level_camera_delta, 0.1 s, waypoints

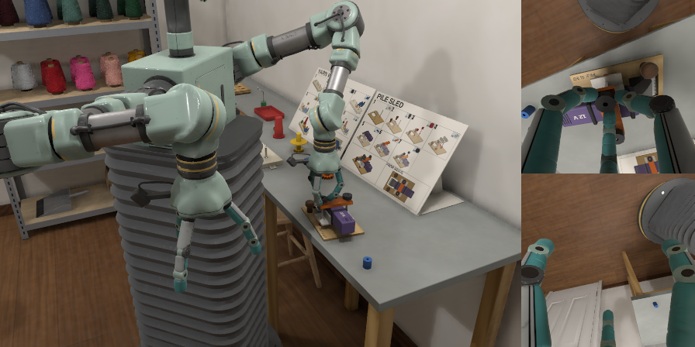R -103 441 613, 0 100 0, 37 0 93, 142, tips 0 -82 147, 71 41 147, -71 41 147. L 158 635 1135, 0 100 -1, -52 1 85, 26, tips 0 19 145, 21 -12 146, -18 -8 145. Base. Camera 732, -1 44 90, 100 3 0

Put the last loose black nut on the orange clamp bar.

R500500500500500500500 L499500500500446500505t500502500i501499500m498499500 B500500500
